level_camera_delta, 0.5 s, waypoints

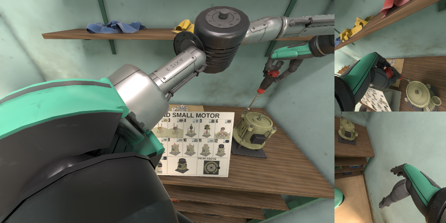R 420 105 -261, 0 100 0, 76 0 66, 96, tips 15 -12 123, 21 106 124, 4 106 125, -13 107 122, -28 104 102. L 395 187 438, 4 98 20, 49 16 -86, 14, tips 16 -26 124, 16 -66 125, 7 -45 63, -10 -43 56, -22 -42 51. Base. Head 57 39. Camera 585, 0 63 77, 100 1 0

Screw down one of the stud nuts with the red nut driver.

R498499500 L498505500500519505486t502463484i506537482m500500500r500500500l500500500 B500500500 E500500
